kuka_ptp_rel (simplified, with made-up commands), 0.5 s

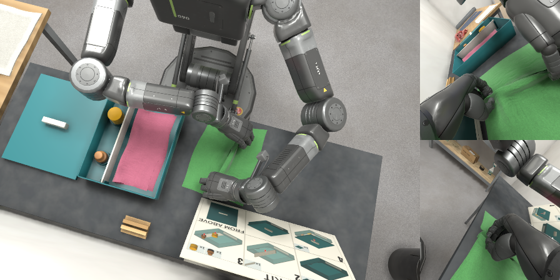R joints 92 0 -95 96 75 -49 13, 357 205 13, 0 0 -100, 5 100 0, 0, tips 18 46 117, 21 60 122, 4 61 122, -13 67 122, -28 69 109. L joints 68 40 -50 81 97 -84 -62, 534 189 13, 0 -1 -100, 5 100 -1, 5, tips 18 -47 117, 21 -59 123, 4 -75 124, -13 -69 122, -28 -71 109. Torso joints 184. Base. Camera 649 187 982, -25 -6 -97, -26 96 0

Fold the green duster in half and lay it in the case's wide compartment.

R: SET_thumb({thumb_x -1.1, thumb_y -0.8, thumb_z 3.5})
R: SET_index({index_x -0.4, index_y -1.8, index_z 0.6})
R: SET_middle({middle_x -0.1, middle_y -3.8, middle_z -0.1})
R: SET_ring({ring_x -0.3, ring_y -6.9, ring_z 0.1})
R: SET_little({little_x -0.3, little_y -7.1, little_z 0.3})
L: PTP_REL {A1 -0.01, A2 0.02, A3 0.00, A4 0.05, A5 0.00, A6 0.01, A7 0.03}
L: GRIP(0.3)
L: SET_thumb({thumb_x -0.2, thumb_y -1.5, thumb_z 0.7})
L: SET_index({index_x 0.1, index_y 5.5, index_z 0.3})
L: SET_middle({middle_x 0.0, middle_y 5.3, middle_z -1.0})
L: SET_ring({ring_x 0.0, ring_y 8.1, ring_z 0.1})
L: SET_little({little_x -0.3, little_y 7.9, little_z 0.2})
